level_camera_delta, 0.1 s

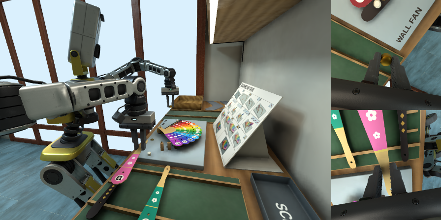R -99 261 475, 0 100 1, -98 0 20, 15. L 24 248 980, 0 100 0, -100 0 -1, 20. Base. Camera 1186, -1 27 96, 100 4 0

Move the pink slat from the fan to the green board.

R491528467499507501485 L500500500500500500481 B500500500
